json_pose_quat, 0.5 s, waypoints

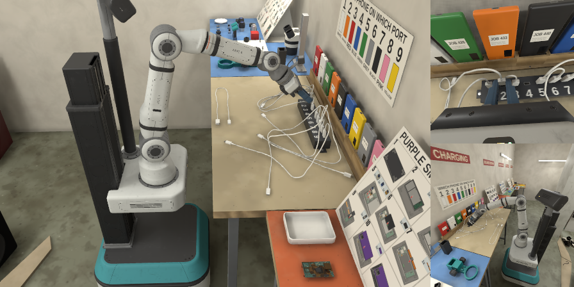R 653 77 67, 73 -1 -68, -2 -100 0, 15. Base. Camera 280 -1175 772, 1 81 -59, 100 -2 -1
{"arm": {"position": [0.653, 0.077, 0.067], "rotation": [0.004, 0.916, -0.007, 0.400], "gripper": 0.015}, "base": [0.000, 0.000, 0.000]}

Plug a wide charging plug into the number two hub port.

{"arm": {"position": [0.653, 0.078, 0.054], "gripper": 0.000}}
